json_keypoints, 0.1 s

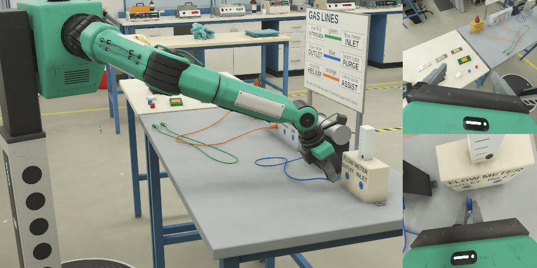R 538 -800 45, 45 -12 -89, -28 -96 -1, 13. L 418 514 364, 57 -57 -59, -79 -58 -20, 110. Base. Camera -436 -1774 602, 48 83 -30, 86 -51 -3
{"right": {"points": [484.1, -785.1, 151.8, 542.4, -784.0, 45.6, 533.5, -815.2, 45.4]}, "left": {"points": [349.1, 582.5, 434.6, 366.7, 475.9, 351.2, 469.0, 551.7, 377.1]}, "base": [0.0, 0.0, 0.000]}

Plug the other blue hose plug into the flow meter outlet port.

{"right": {"points": [496.8, -788.6, 152.3, 553.6, -793.7, 46.2, 548.0, -813.3, 46.1]}, "left": {"points": [348.5, 582.6, 434.7, 366.1, 476.1, 351.2, 468.4, 551.9, 377.2]}, "base": [0.2, 0.0, 0.000]}
